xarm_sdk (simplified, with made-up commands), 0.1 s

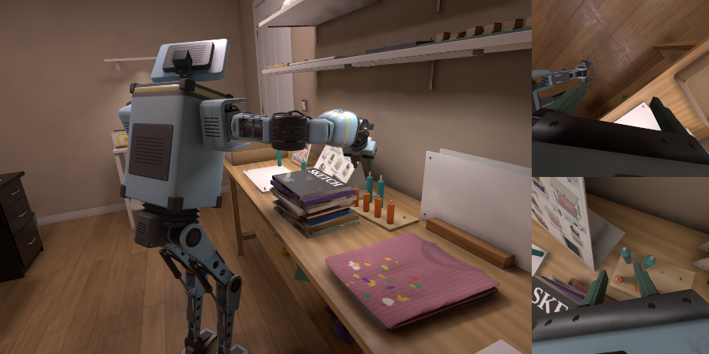R 337 -640 186, 57 3 -82, 2 -100 -2, 46. L 363 295 296, 2 2 -100, 100 -2 2, 110. Base. Camera -791 -989 535, 77 56 -31, 56 -82 -7
right.set_servo_cartesian([337.1, -640.5, 185.6, -178.6, -35.0, 0.5])
right.set_gripper_position(355)
left.set_servo_cartesian([362.8, 295.2, 296.5, 178.6, -1.0, 88.9])
left.set_gripper_position(850)
base.move(0.0, 0.0, 0.0)

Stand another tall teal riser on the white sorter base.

right.set_servo_cartesian([323.8, -683.9, 172.1, -178.9, -34.9, 4.8])
left.set_servo_cartesian([363.0, 295.1, 295.9, 178.7, -1.0, 88.9])
